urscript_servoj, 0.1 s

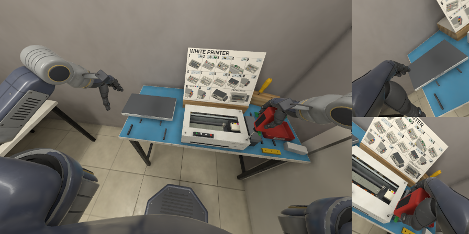R joints 84 84 -69 122 75 -80 36, 416 -292 1057, 1 2 -100, 100 2 1, 36, tips 16 20 124, 21 71 125, 4 71 125, -12 69 122, -28 67 109. L joints 83 84 -65 115 77 -83 29, 434 330 1072, 0 -1 -100, -100 0 0, 96, tips 15 12 123, 21 -105 125, 4 -106 125, -12 -107 122, -28 -104 102. Torso joints 574. Base. Camera 104 12 1427, 60 9 -80, 15 -99 0
servoj([1.4576, 1.4699, -1.2017, 2.1379, 1.3109, -1.3922, 0.6298]) # right
rq_move(159) # right
set_thumb([0.016, 0.020, 0.124]) # right
set_index([0.021, 0.071, 0.125]) # right
set_middle([0.004, 0.071, 0.125]) # right
set_ring([-0.012, 0.069, 0.122]) # right
set_little([-0.028, 0.067, 0.109]) # right
servoj([1.4432, 1.4704, -1.1413, 2.0075, 1.3371, -1.4403, 0.5132]) # left
rq_move(0) # left
set_thumb([0.015, 0.012, 0.123]) # left
set_index([0.021, -0.105, 0.125]) # left
set_middle([0.004, -0.106, 0.125]) # left
set_ring([-0.012, -0.107, 0.122]) # left
set_little([-0.028, -0.104, 0.102]) # left
set_torso([0.574])
set_base([0.000, 0.000, 0.0000])

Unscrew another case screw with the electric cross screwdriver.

servoj([1.4603, 1.4589, -1.2186, 2.1393, 1.3014, -1.3880, 0.6255]) # right
rq_move(199) # right
set_thumb([0.015, 0.048, 0.116]) # right
set_index([0.021, 0.056, 0.122]) # right
set_middle([0.004, 0.063, 0.122]) # right
set_ring([-0.012, 0.066, 0.121]) # right
servoj([1.4395, 1.4728, -1.1408, 2.0054, 1.3375, -1.4414, 0.5152]) # left
set_thumb([0.015, 0.012, 0.124]) # left
set_index([0.022, -0.106, 0.124]) # left
set_ring([-0.013, -0.107, 0.121]) # left
set_little([-0.028, -0.104, 0.103]) # left
set_base([0.000, 0.000, 0.0001])
